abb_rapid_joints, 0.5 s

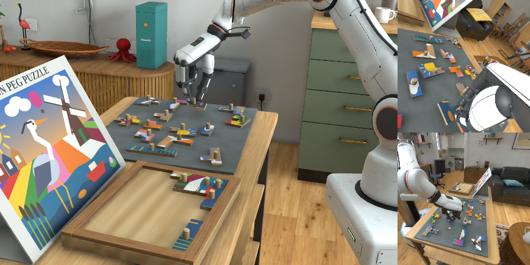R joints 61 41 69 15 84 -122, 498 -506 833, 0 1 -100, 92 39 1, 0, tips 21 51 177, 23 80 179, 9 62 96, -14 58 86, -31 57 77. Torso joints 364. Base. Camera 555 983 1301, -5 -93 -37, -100 4 3
MoveAbsJ [60.9,41.0,68.7,15.3,84.2,-121.8], vmax, fine, tool0;
g_MoveTo 0.0;
Set_thumb [20.9,51.0,176.6];
Set_index [22.9,80.2,178.8];
Set_middle [9.4,62.3,95.6];
Set_ring [-13.7,57.9,85.6];
Set_little [-30.5,57.4,77.2];
Set_torso [363.8];
Set_base [0.0,0.0,0.0];

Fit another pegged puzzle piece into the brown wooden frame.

MoveAbsJ [55.3,25.6,92.1,22.9,71.3,-117.6], vmax, fine, tool0;
g_MoveTo 0.4;
Set_thumb [21.5,56.2,175.2];
Set_index [23.6,75.5,177.5];
Set_middle [9.3,62.2,95.3];
Set_ring [-13.9,58.1,85.3];
Set_little [-30.0,57.4,77.2];
Set_base [0.0,0.1,0.0];
